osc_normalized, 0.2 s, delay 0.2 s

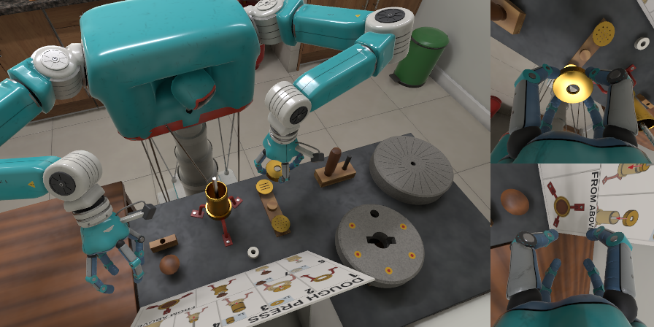R 516 -247 168, 57 4 -82, 54 -77 34, 58, tips 0 -36 123, 36 0 123, 0 36 123, -36 0 123. L 392 144 142, 0 0 -100, 98 -19 0, 53, tips 0 34 123, 33 0 122, 0 -33 123, -35 0 123. Base. Camera 772 -101 769, -55 23 -81, 38 92 0

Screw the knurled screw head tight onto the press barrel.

[0.000, 0.000, 0.000, 0.000, 0.000, 0.000, 0.08, 0.000, 0.000, 0.000, 0.000, 0.000, 0.000, 0.000, 0.000, 0.000, 0.000, 0.000, 0.000, 0.008, -0.272, 0.207, 0.001, -0.005, 0.614, 0.38, 0.000, 0.000, 0.000, 0.000, 0.000, 0.000, 0.000, 0.000, 0.000, 0.000, 0.000, 0.000, 0.000, 0.000, 0.000]
